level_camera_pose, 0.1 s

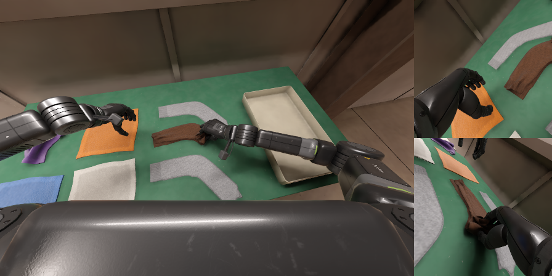R -1 566 319, -25 95 18, -76 -31 57, 6, tips 16 42 121, 21 62 124, 4 64 124, -12 63 122, -28 65 109. L -308 456 306, 0 100 0, -10 0 -100, 55, tips 15 -12 124, 21 -82 125, 4 -82 125, -13 -82 122, -28 -85 110. Base. Head 0 60. Camera 1406, 0 88 48, 100 0 0
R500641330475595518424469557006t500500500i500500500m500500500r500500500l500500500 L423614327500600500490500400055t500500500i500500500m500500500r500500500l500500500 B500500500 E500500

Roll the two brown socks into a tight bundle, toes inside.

R499642330472594520425465556000t501505498i500493498m500497500r500497500l500497500
